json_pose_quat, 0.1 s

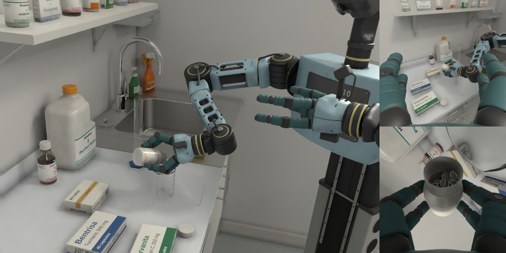R 528 -269 151, 76 -56 -34, 17 67 -73, 41, tips 19 -28 131, 19 29 131, -19 29 131, -19 -28 131. L 436 106 427, 28 -96 -7, -96 -28 -6, 112, tips 19 66 131, 19 -66 131, -19 -66 131, -19 66 131. Camera 985 607 666, -51 -76 -39, -84 53 7
{"right": {"position": [0.528, -0.269, 0.151], "rotation": [0.419, -0.101, 0.811, -0.395], "gripper": 0.041, "thumb": [0.019, -0.028, 0.131], "index": [0.019, 0.029, 0.131], "middle": [-0.019, 0.029, 0.131], "ring": [-0.019, -0.028, 0.131]}, "left": {"position": [0.436, 0.106, 0.427], "rotation": [0.391, 0.573, -0.455, 0.558], "gripper": 0.112, "thumb": [0.019, 0.066, 0.131], "index": [0.019, -0.066, 0.131], "middle": [-0.019, -0.066, 0.131], "ring": [-0.019, 0.066, 0.131]}}

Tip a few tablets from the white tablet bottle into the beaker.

{"right": {"position": [0.528, -0.273, 0.150], "rotation": [0.415, -0.064, 0.835, -0.355], "gripper": 0.026, "thumb": [0.019, -0.017, 0.128], "index": [0.019, 0.012, 0.126], "middle": [-0.019, 0.011, 0.127], "ring": [-0.019, -0.012, 0.127]}, "left": {"position": [0.436, 0.107, 0.427], "rotation": [0.391, 0.572, -0.455, 0.559]}}
